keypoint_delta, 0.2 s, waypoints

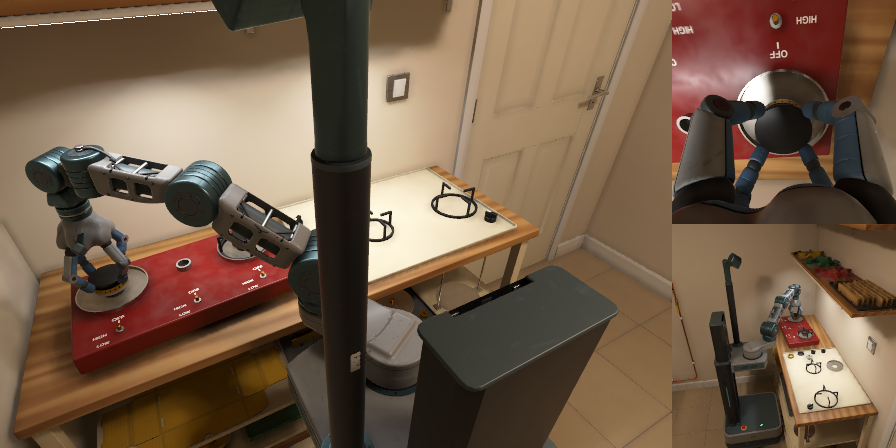R -541 591 679, 0 100 0, -94 0 33, 71, tips 0 -46 156, 45 0 157, 0 44 157, -45 0 157. Base. Camera 711, -2 57 82, 100 3 0

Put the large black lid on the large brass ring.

R500509501486499505515499495t500518495i472499491m500472491r527499491 B500500500
